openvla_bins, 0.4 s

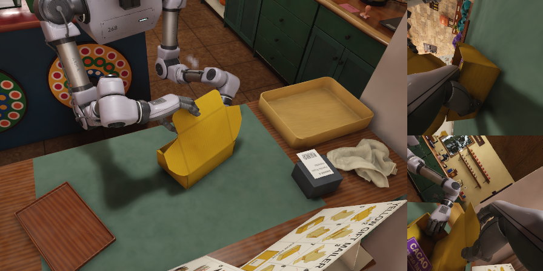R -59 -46 937, 58 52 63, 61 -79 9, 58, tips 18 10 125, 24 84 126, 5 83 126, -14 83 122, -36 83 110. L 60 20 1188, 28 92 29, 76 -40 52, 3, tips 15 -38 124, 21 -56 125, 5 -56 125, -12 -58 120, -30 -58 109. Base. Camera 888, 5 -69 -72

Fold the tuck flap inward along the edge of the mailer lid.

129 132 131 84 148 99 89 130 141 126 127 121 127 128 123 127 128 128 128 128 128 128 128 128 128 128 128 128 0 128 128 128 128 128 128 128 129 127 128 128 128 128 128 128 128 128 128
